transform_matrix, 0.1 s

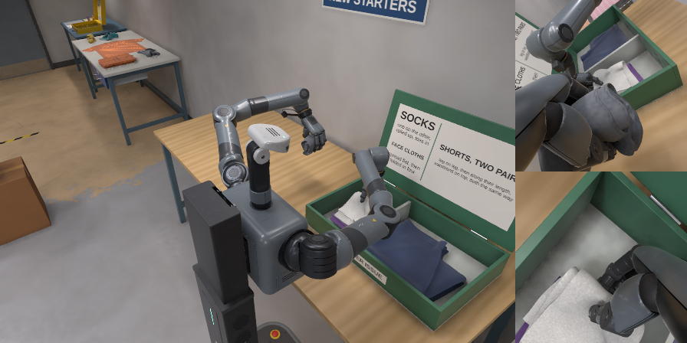R 602 72 89, -58 0 -82, 82 0 -58, 7, tips 17 37 122, 25 60 124, 6 61 124, -14 57 121. L 534 338 254, 0 0 -100, -15 99 0, 25, tips 17 -27 123, 25 -68 124, 6 -68 124, -14 -63 121. Base. Camera -377 -724 1076, 42 71 -56, 84 -54 -6
right matrix: -0.001 0.817 -0.577 0.602 1.000 0.002 0.002 0.072 0.003 -0.577 -0.817 0.089; gripper: 0.007; thumb: 0.017 0.037 0.122; index: 0.025 0.060 0.124; middle: 0.006 0.061 0.124; ring: -0.014 0.057 0.121
left matrix: -0.989 -0.146 0.005 0.534 -0.146 0.989 -0.002 0.338 -0.005 -0.003 -1.000 0.254; gripper: 0.025; thumb: 0.017 -0.027 0.123; index: 0.025 -0.068 0.124; middle: 0.006 -0.068 0.124; ring: -0.014 -0.063 0.121
base: 0.000 0.000 0.000

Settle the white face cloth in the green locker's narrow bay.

right matrix: -0.004 0.814 -0.580 0.599 1.000 0.004 0.000 0.072 0.002 -0.580 -0.814 0.097; gripper: 0.000; thumb: 0.018 0.047 0.119; index: 0.024 0.054 0.122; middle: 0.006 0.057 0.123; ring: -0.014 0.056 0.121
left gripper: 0.024; middle: 0.006 -0.067 0.124
